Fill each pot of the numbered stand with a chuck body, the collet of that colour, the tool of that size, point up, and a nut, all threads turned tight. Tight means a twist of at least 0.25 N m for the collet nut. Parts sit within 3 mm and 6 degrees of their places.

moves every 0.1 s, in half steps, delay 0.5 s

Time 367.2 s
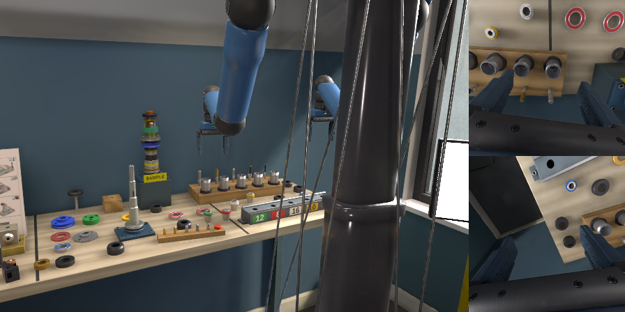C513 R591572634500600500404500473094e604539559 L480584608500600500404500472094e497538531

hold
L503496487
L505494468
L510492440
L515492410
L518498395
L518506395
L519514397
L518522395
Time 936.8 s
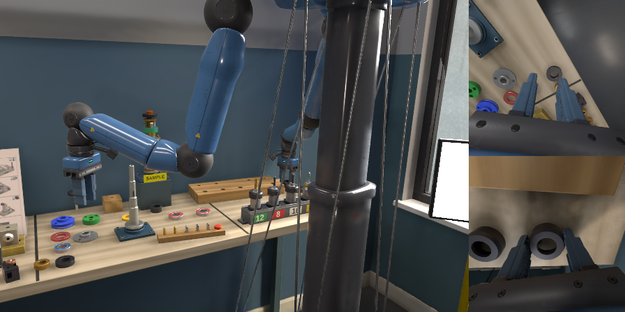C513 R565631670500600500440500580049e574542596 L400590490501600500473500404030e475556481

R499450471500464500500
R498452467498464500500
R499456463498464500500
R500460459500464500500
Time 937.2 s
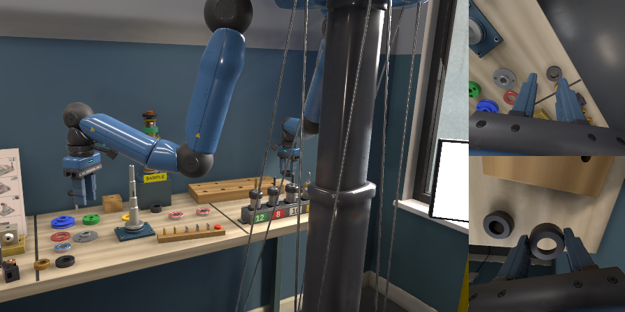C513 R565619668500600500428500570049e575546590 L400590490501600500473500404030e475556481

R499464455500464500500
R499466453500464500500
R499470453500464500500
R501474451498464500500
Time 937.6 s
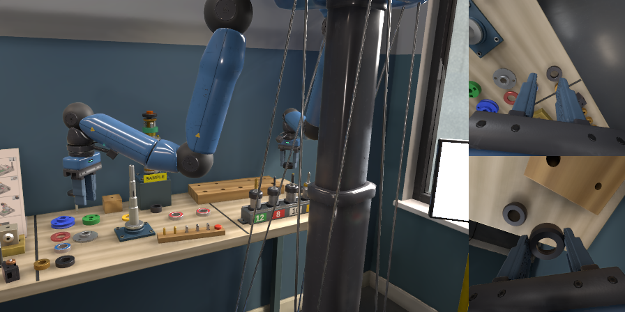C513 R565608662500600500412500547049e575550583 L400590490501600500473500404030e475556481

R500476449498464499500
R498478447500464498500
R497482445500464500500
R499486443498464500500
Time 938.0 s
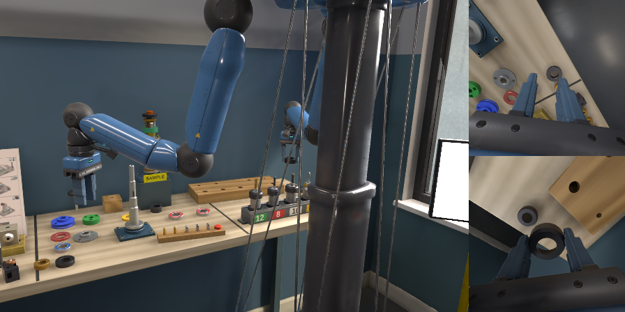C513 R565600653500600501402500521049e576554574 L400590490501600500473500404030e475556481

R501488442498464500500
R501490444500464500500
R499494445500464500500
R499498443500464500500
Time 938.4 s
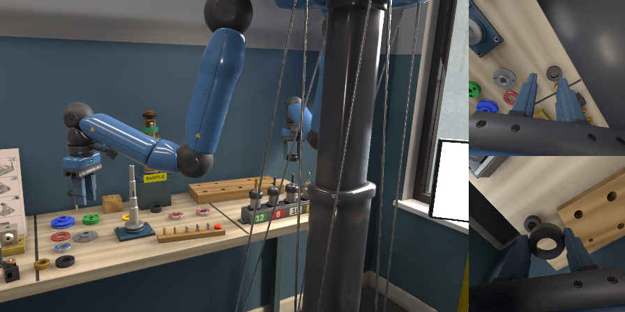C513 R565595641500600501400500493049e577556565 L400590490501600500473500404030e475556481

R499500443500466500500
R500500449498468500500
R500500457498472500500
R499502469500482500500
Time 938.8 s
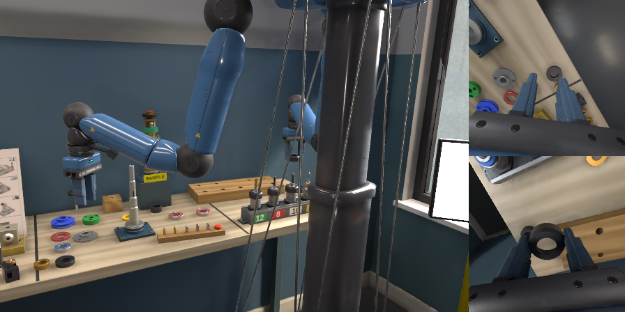C513 R564592629500600500406500466049e579558554 L400590490501600500473500404030e475556481

R500502482500488500500
R500502492
hold
hold
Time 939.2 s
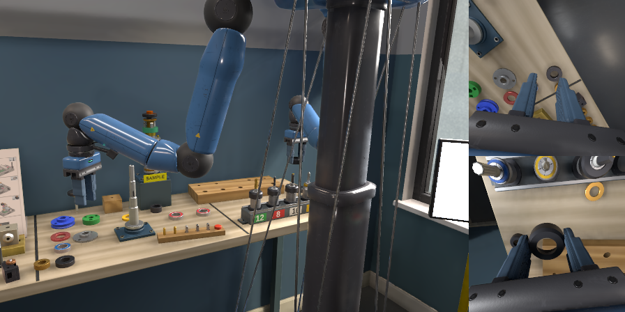C513 R564592617500600500419500442049e581558542 L400590490501600500473500404030e475556481

hold
R500498500 B500501499
B496506491
B490514478
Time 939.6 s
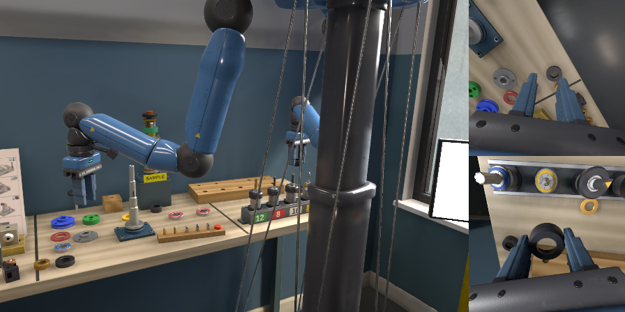C513 R564592612500600500425500434049e582558538 L400590490501600500473500404030e475556481

B485522466
B483525463
B485522467
B490515479
hold
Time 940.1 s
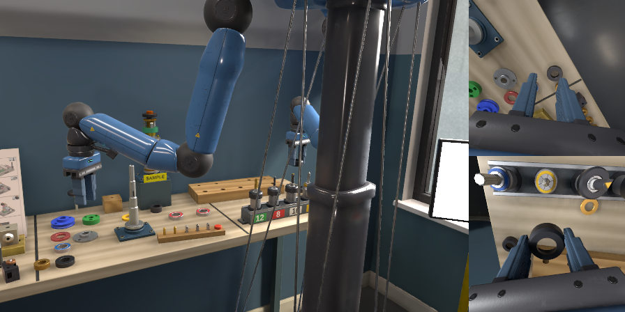C513 R565593611500600500424500435049e582558537 L399590491500600500472500404030e474556481

hold
hold
hold
hold
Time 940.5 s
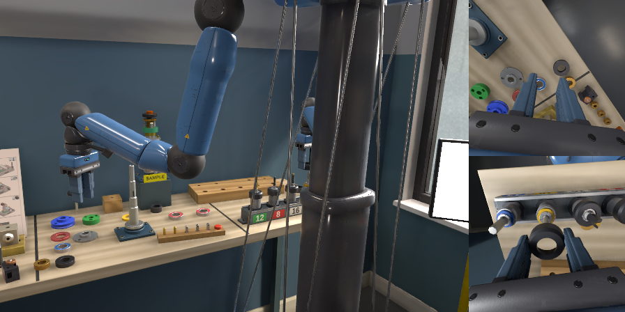C513 R573592597500600500418500443049e582558522 L396590494501600500462501407030e469556477

hold
hold
hold
hold
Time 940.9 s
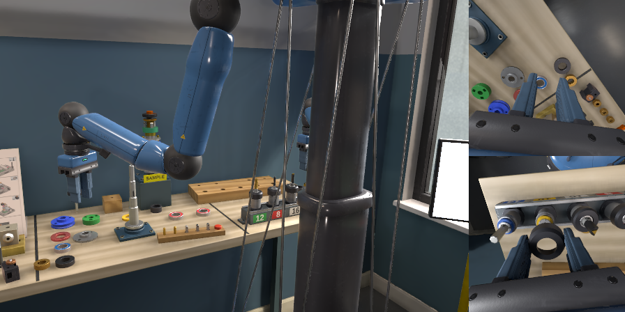C513 R574593596500600500417500444049e582558520 L395590496501600500461500408030e468556477

hold
R503506505
R503512503
R502532501
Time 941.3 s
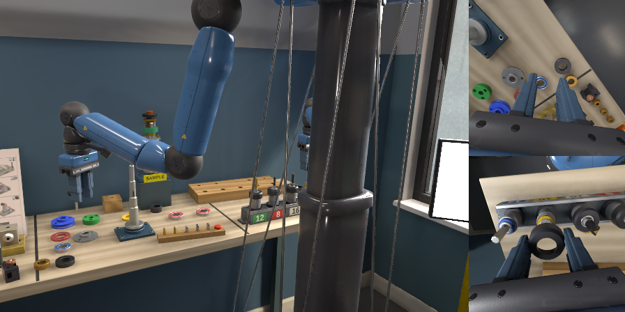C513 R574592595500600500417500444049e582558520 L395590495501600500461501408030e469556477

R500552500
R500562498
R500562500
R500548500
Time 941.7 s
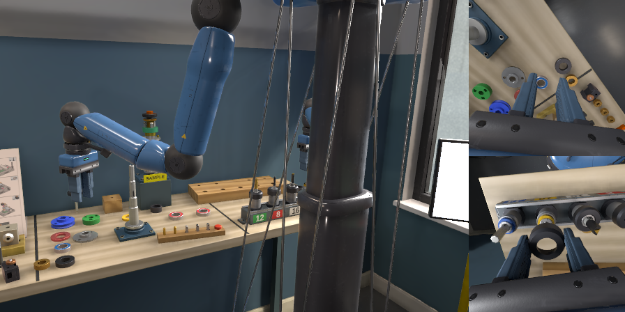C513 R574593596500600500417500444049e582558520 L395590496501600500461500408030e468556477

R500528500
R500512498
hold
hold
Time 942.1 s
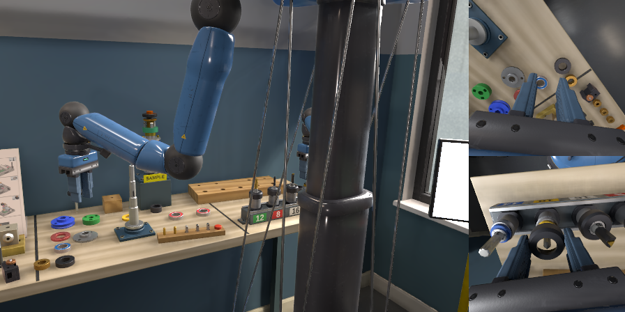C513 R574603596500600500417500444049e582558518 L395590495501600500461501408030e468556477

hold
R500506502500542500500
R500506502500584500500
R500506502500600500500
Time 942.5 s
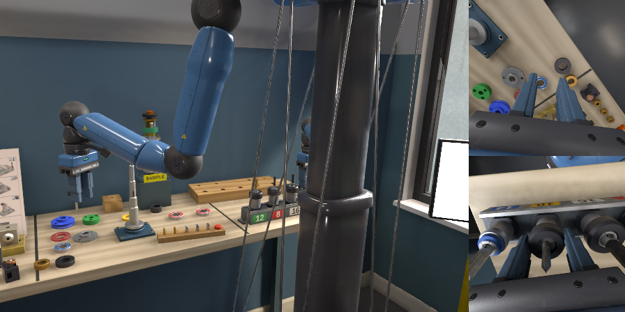C513 R574610596500600500417500444049e582558517 L395590495501600500461501408030e468556477

R500506502500602500500
R500506502500602500500
R500506502498602500500
R500506502498602500500
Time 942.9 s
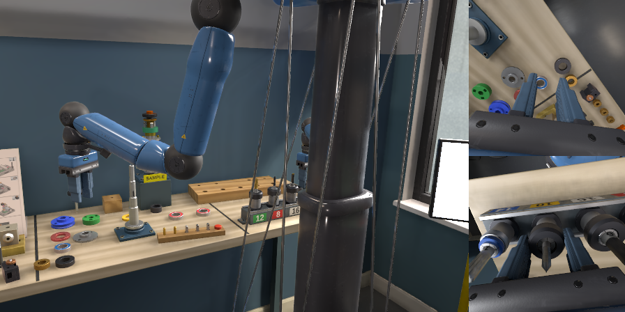C513 R574610596500600500411500455049e582558517 L395590495501600500461501408030e469556477

R500506502500602500500
R499506502500600500500
R499506502500600500500
R499506502500602500500
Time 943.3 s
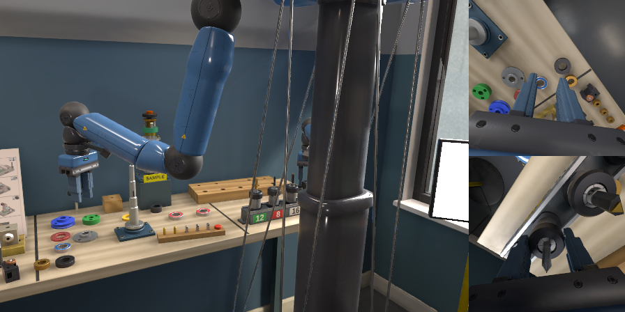C513 R574610596500600500404500528049e582558517 L395590495501600500461501408030e469556477

R499506504498602500500
R499506504498602500500
R499506504500602500500
R499506504500600500500
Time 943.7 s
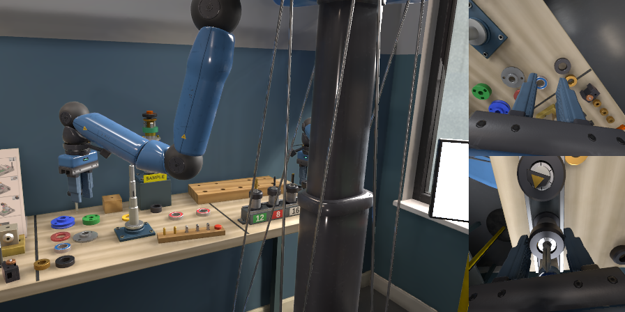C513 R574610596500600500450500587049e582558517 L395590495501600500461501408030e468556477

R499506504500600500510
R499506504500592500508
R499506504500576500500
R499506504500544500500
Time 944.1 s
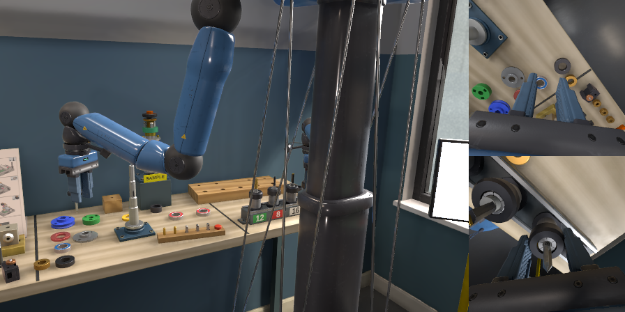C513 R574610596500600500524500597049e582558517 L395590495501600500461501408030e468556477

R500500502500514500500
hold
hold
hold
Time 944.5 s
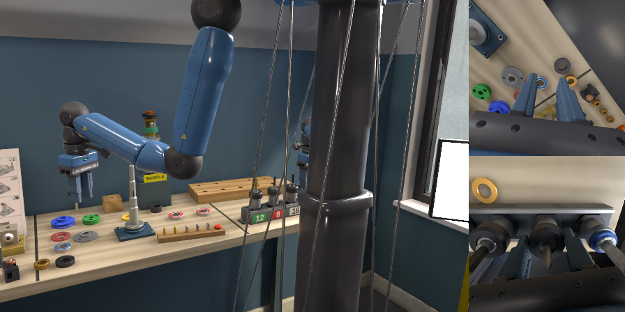C513 R574611596500600500583500556052e582558517 L395590495501600500461501408030e468556477

hold
hold
R500500500500454500500
R500500500500408500500
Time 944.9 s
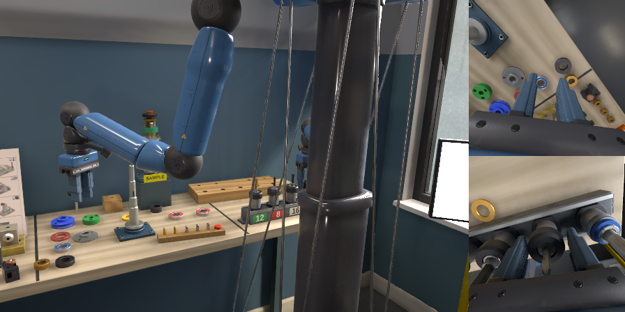C513 R574611597500600500592500539057e582558517 L395590495501600500461500408030e468556477

R500500500500392502500
R500500498500392502500
R500500498500392500500
R500500500500390500500
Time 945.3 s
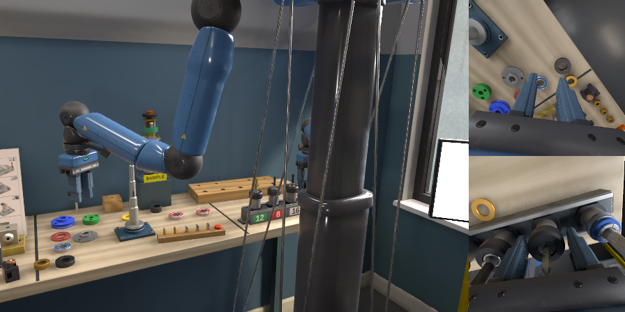C513 R574611596500600500592500539057e582558517 L395590495501600500461500408030e468556477

R500500502500390500500
R500500500500392500500
R500500500500392500500
R500500500500390500500
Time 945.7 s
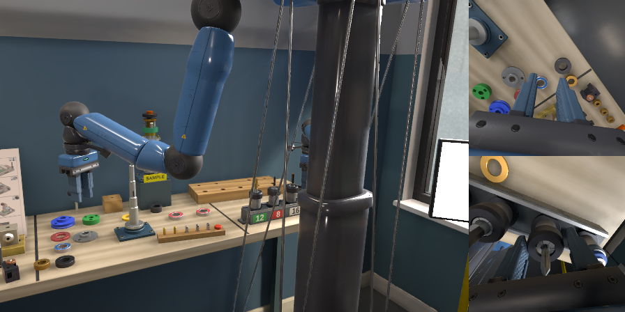C513 R574611596500600500540500592057e582558517 L395590495501600500461500408030e468556477

R500500500500390500500
R500498500500390500500
R502498500500390500500
R502500500500392500500
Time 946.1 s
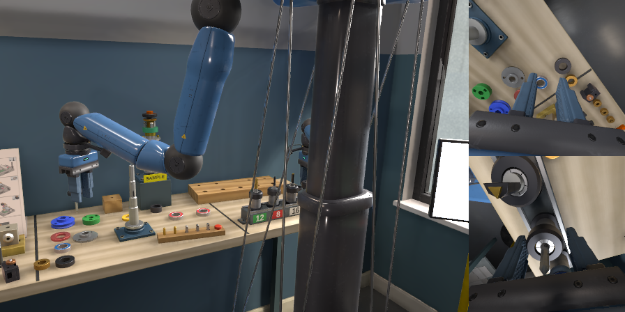C513 R574611596500600500459500591057e582558517 L395590495501600500461500408030e468556477

R500500500500392500500
R500500500500392500500
R500500500500390500500
R500500500500390500500
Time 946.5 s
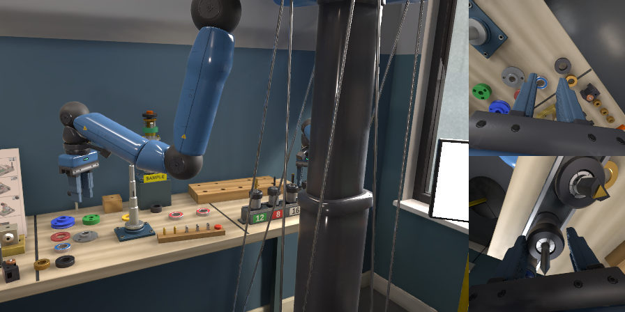C513 R574611596500600500405500531057e582558517 L395590495501600500461500408030e468556477

R500500500500390500500
R500500500500390500500
R500500500500392500500
R500498498500392500500
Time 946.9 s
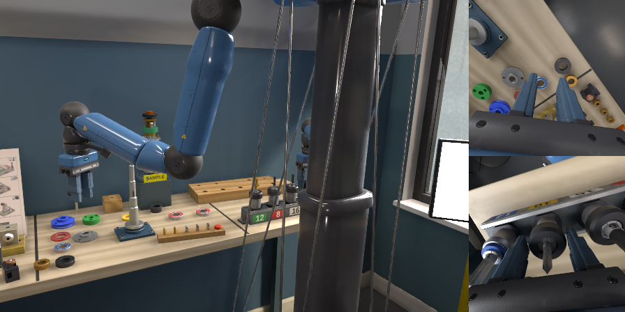C513 R574611597500600500413500451057e582558517 L395590495501600500461500408030e468556477

R500498498500390500500
R500500500500390500500
R500500500500390500500
R500500500500394500460
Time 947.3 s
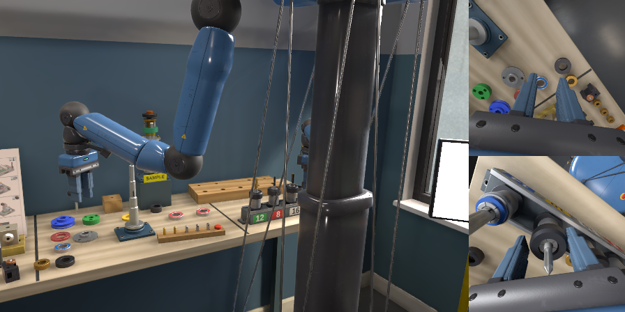C513 R574611597500600500478500402057e582558517 L395590495501600500461500408030e468556477

R500500500500406500460
R502500500500424502460
R502500500500456502500
R500500500
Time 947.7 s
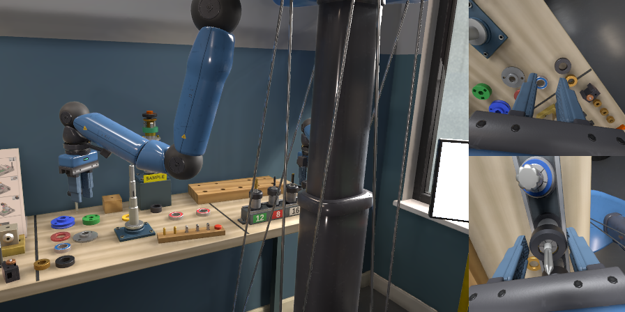C513 R574611596500600500558500418057e582558517 L395590495501600500461500408030e468556477

R500500500500498498460
R500500500500500500490
R500500500500500500490
R500500500500500498490
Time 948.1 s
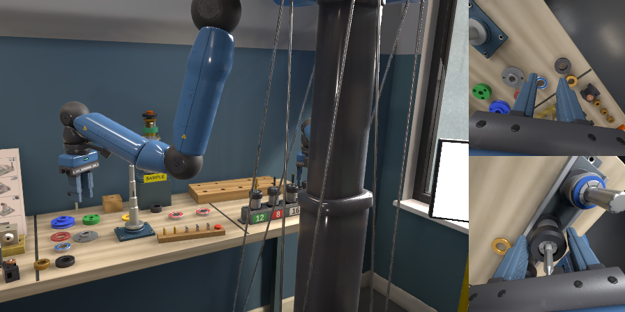C513 R574611596500600500597500475057e582558517 L395590495501600500461500408030e468556477

hold
R500500500500500500500
hold
R500500500500508500500
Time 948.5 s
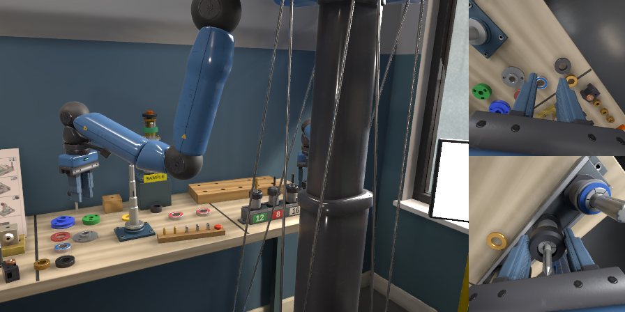C513 R574611596499600500598501482049e582558517 L395590495501600500461500408030e468556477

R500500500500546500500
R500500500500588498500
R500500500500606498500
R498500500500608500500
R499500502500610500500
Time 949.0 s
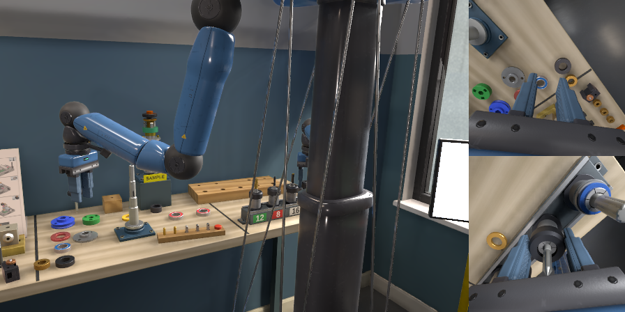C513 R574611596500600500598500481049e582558517 L395590495501600500461500408030e468556477

R499500502500610500500
R499500502500610500500
R499500504500608500500
R497500505500608500500
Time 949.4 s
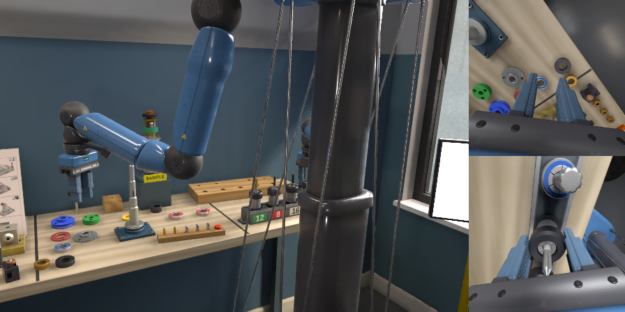C513 R574611596500600500567500426049e582558517 L395590495501600500461500408030e468556477

R497500505502610500500
R497500505502610501500
R499500506502610501500
R499500506502610500500
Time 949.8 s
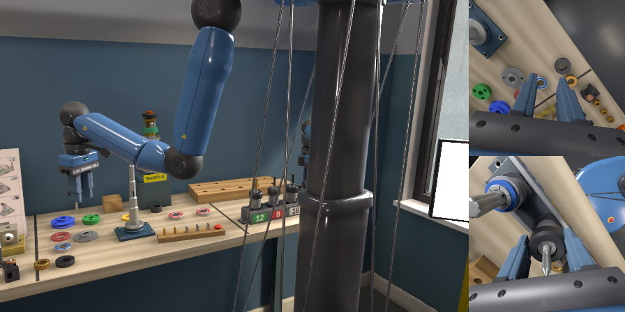C513 R574611596500600499490499401049e582558517 L395590495501600500461501408030e468556477

R499500506502610500500
R499500506502610500500
R499500506502610501500
R499500506502610500500
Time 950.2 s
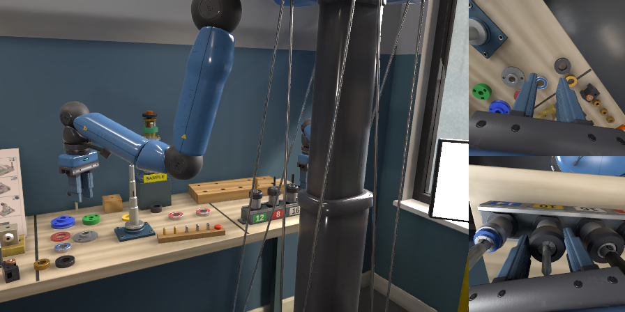C513 R574611595500600499420500440049e582558517 L395590495501600500461501408030e468556477

R499500506502608500500
R501500506502610500500
R501500506502610500500
R501500506502610500500
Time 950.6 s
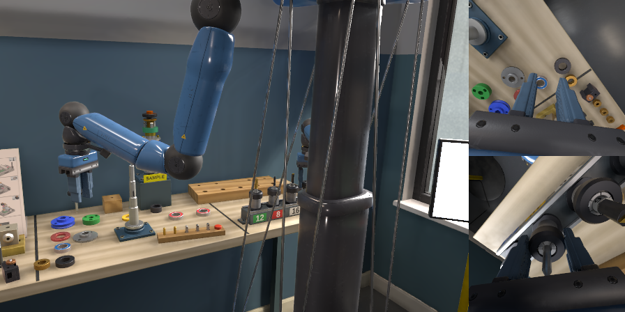C513 R574611596500600499402501520049e582558517 L395590495501600500461501408030e468556477

R503500505502610500500
R503500505501610498500
R503500503501610498500
R503500503501610498500
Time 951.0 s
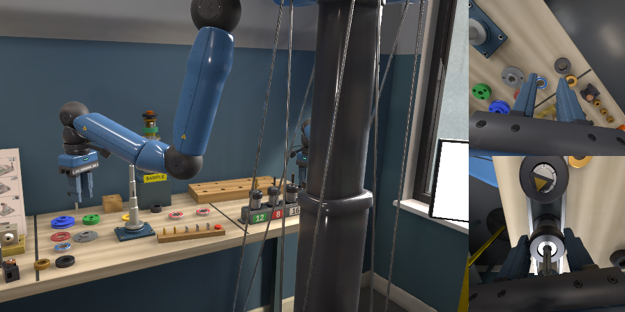C513 R574611596500600499448501586049e582558517 L395590495501600500461501408030e468556477

R503500503502608500510
R502500501502594500508
R502500501500576498500
R502500501500544500500
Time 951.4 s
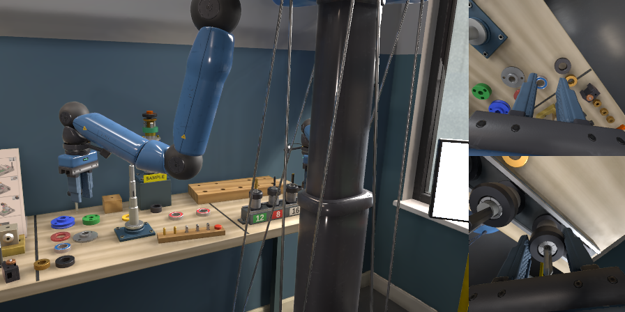C513 R574612596500600499529501596049e582558517 L395590495501600500461501408030e468556477

hold
R500498500502502500500
hold
hold
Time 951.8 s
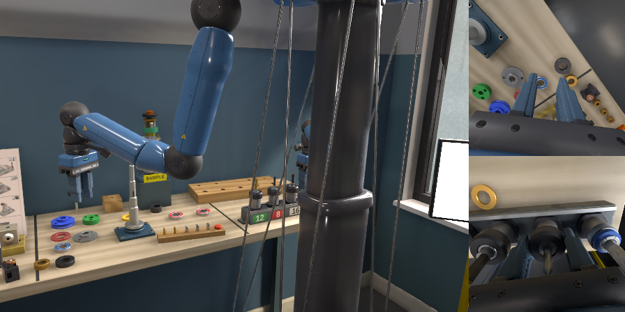C513 R574612596500600500586500550051e582558517 L395590495501600500461500408030e468556477

hold
hold
R500500500498454500500
R500500500500408500500
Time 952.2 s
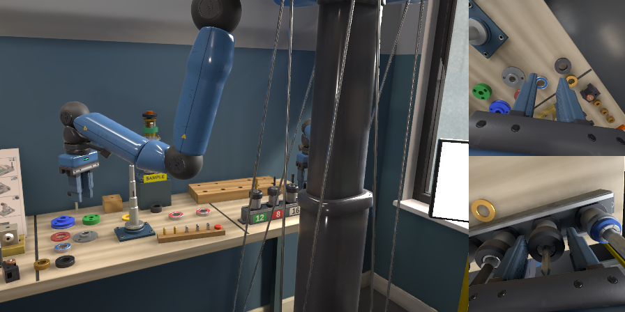C513 R574612597500600500592500539057e582558517 L395590495501600500461500408030e469556477

R500500500500392500500
R500500500500390500500
R500500500500390500500
R502500500500390500500
R502500500500390500500
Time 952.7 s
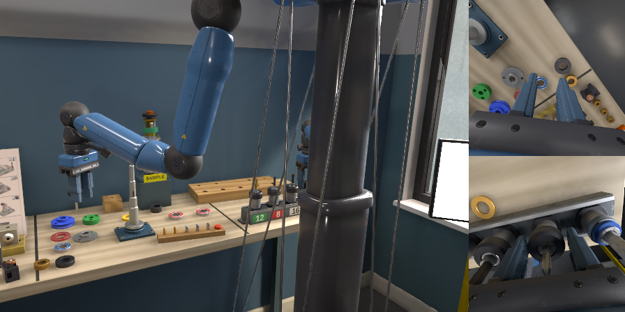C513 R574612596500600500586500551057e582558517 L395590495501600500461500408030e468556477

R500500500500392502500
R500498500500392500500
R500498500500390500500
R500500498500390500500
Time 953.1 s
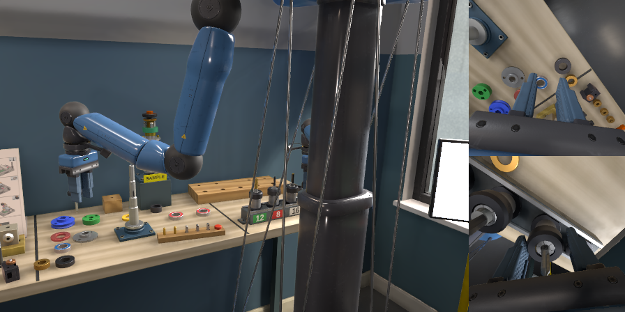C513 R574612596500600500520500598057e582558517 L395590495501600500461500408030e468556477

R500500500500392500500
R500500500500390500500
R500500500500390500500
R500500500500392500500
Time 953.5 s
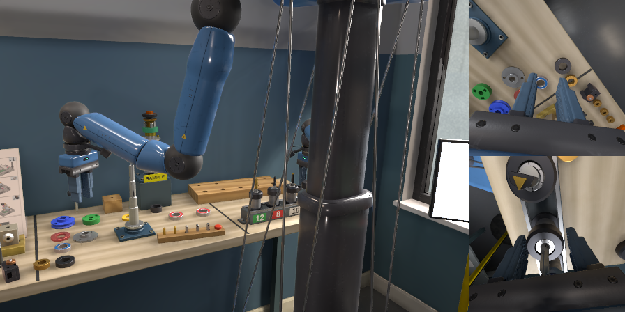C513 R574612597500600500442500581057e582558517 L395590495501600500461500408030e468556477

R500500500500390500500
R500500500500390500500
R500498500500392500500
R500498500500392500500
